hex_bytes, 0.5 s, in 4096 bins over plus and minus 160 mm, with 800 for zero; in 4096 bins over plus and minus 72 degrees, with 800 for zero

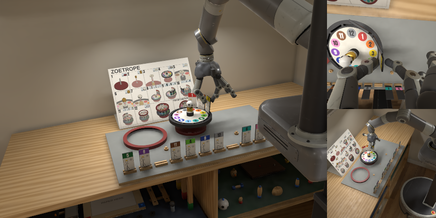R 166 510 1255, 3 100 0, 95 -3 30, 17, tips 0 -21 175, 30 114 165, 0 19 178, -30 112 167. Base. Camera 1414, -3 40 92, 100 7 0

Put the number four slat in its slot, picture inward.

7007565667F280D72FE318008008008008417CA8008008008008657B3800800800
